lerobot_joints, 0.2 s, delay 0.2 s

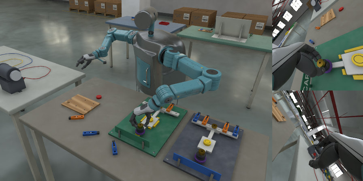R joints 72 81 -84 134 -16 -45 79, 536 -292 107, 70 -8 -71, 68 37 63, 29, tips 15 17 124, 15 77 125, 6 44 74. L joints 105 99 -97 104 108 -55 -33, 428 478 75, 0 0 -100, -85 53 0, 32, tips 15 -23 124, 24 -70 125, 6 -71 125. Torso joints 240. Base. Camera 834 1166 748, -41 -76 -51, -88 47 2
{"right_j1.pos": 71.6, "right_j2.pos": 81.0, "right_j3.pos": -83.5, "right_j4.pos": 134.0, "right_j5.pos": -16.4, "right_j6.pos": -44.7, "right_j7.pos": 78.6, "right_grip.pos": 30, "right_thumb_x.pos": 14.7, "right_thumb_y.pos": 16.6, "right_thumb_z.pos": 124.2, "right_index_x.pos": 15.3, "right_index_y.pos": 77.0, "right_index_z.pos": 125.4, "right_middle_x.pos": 6.2, "right_middle_y.pos": 43.6, "right_middle_z.pos": 74.0, "left_j1.pos": 105.3, "left_j2.pos": 98.8, "left_j3.pos": -97.1, "left_j4.pos": 104.1, "left_j5.pos": 107.8, "left_j6.pos": -55.5, "left_j7.pos": -33.4, "left_grip.pos": 33, "left_thumb_x.pos": 15.1, "left_thumb_y.pos": -23.3, "left_thumb_z.pos": 123.9, "left_index_x.pos": 23.8, "left_index_y.pos": -69.9, "left_index_z.pos": 125.3, "left_middle_x.pos": 6.1, "left_middle_y.pos": -70.5, "left_middle_z.pos": 125.0, "t1.pos": 240.0, "forward.pos": 0.0, "left.pos": 0.0, "turn_left.pos": 0.0}

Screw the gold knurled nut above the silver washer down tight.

{"right_j1.pos": 71.6, "right_j2.pos": 81.0, "right_j3.pos": -83.5, "right_j4.pos": 134.0, "right_j5.pos": -16.4, "right_j6.pos": -44.7, "right_j7.pos": 78.6, "right_grip.pos": 30, "right_thumb_x.pos": 14.9, "right_thumb_y.pos": 17.4, "right_thumb_z.pos": 124.2, "right_index_x.pos": 14.9, "right_index_y.pos": 77.4, "right_index_z.pos": 125.5, "right_middle_x.pos": 6.2, "right_middle_y.pos": 43.6, "right_middle_z.pos": 73.2, "left_j1.pos": 105.1, "left_j2.pos": 99.2, "left_j3.pos": -97.3, "left_j4.pos": 104.6, "left_j5.pos": 108.1, "left_j6.pos": -54.9, "left_j7.pos": -34.0, "left_grip.pos": 22, "left_thumb_x.pos": 15.2, "left_thumb_y.pos": -30.2, "left_thumb_z.pos": 123.9, "left_index_x.pos": 23.9, "left_index_y.pos": -68.2, "left_index_z.pos": 125.5, "left_middle_x.pos": 6.1, "left_middle_y.pos": -67.6, "left_middle_z.pos": 125.3, "t1.pos": 240.0, "forward.pos": -0.1, "left.pos": 0.0, "turn_left.pos": 0.0}
